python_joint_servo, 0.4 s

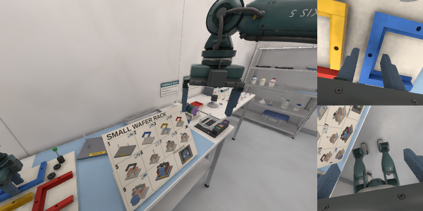R joints 133 20 -102 86 -50 97 -116, 413 -56 376, 0 0 -100, 0 -100 0, 110. L joints 100 111 -112 93 86 -78 123, 234 630 39, 0 0 -100, 64 77 0, 38. Torso joints 410. Base. Camera 119 19 519, 88 19 -44, 21 -98 0
right.servo_j([2.320, 0.348, -1.774, 1.503, -0.879, 1.694, -2.017])
right.gripper.move(0.110)
left.servo_j([1.745, 1.940, -1.947, 1.624, 1.495, -1.357, 2.146])
left.gripper.move(0.038)
torso.move(0.410)
base.move(0.000, 0.000, 0.000)

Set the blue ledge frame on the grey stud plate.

right.servo_j([2.320, 0.348, -1.774, 1.502, -0.879, 1.694, -2.018])
left.servo_j([1.773, 1.933, -2.012, 1.611, 1.487, -1.318, 2.147])
